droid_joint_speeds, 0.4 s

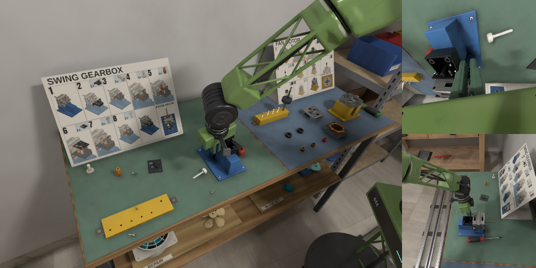R joints -1 34 108 -21 43 66, 795 -53 76, -4 -25 -97, 75 63 -19, 8. Torso joints 562. Base. Camera 794 536 680, 7 -74 -67, -98 -16 8

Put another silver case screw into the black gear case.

[0.01, 0.00, 0.01, 0.00, -0.01, 0.00, 1.00, 0.000, 0.000, 0.000, 0.000]
